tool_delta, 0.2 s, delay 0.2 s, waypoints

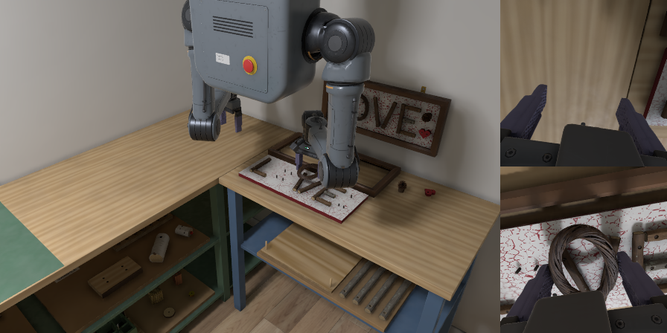R 211 805 1287, 1 100 0, 76 -1 -64, 86. L -97 740 1559, 0 100 0, 66 0 -75, 94. Base. Camera 869, -1 52 85, 100 2 0

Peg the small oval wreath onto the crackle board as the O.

R472418504501499497494 L500500501500500500500 B500499500
